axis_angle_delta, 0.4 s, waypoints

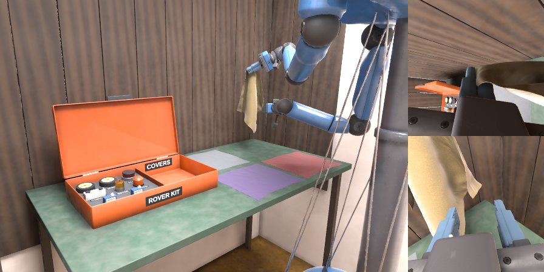R 560 -166 248, 82 -53 -21, -54 -84 0, 54. L 667 -118 455, 69 55 -47, -12 -54 -83, 6. Base. Camera -450 1118 492, 75 -62 -24, -63 -77 1

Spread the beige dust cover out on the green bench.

right position: 4.0 -2.3 -0.1; rotation: -0.29 -0.41 -0.86 3.7; gripper: 3.8
left position: 0.0 0.0 0.0; gripper: 0.0
base: 0.0 0.0 0.0
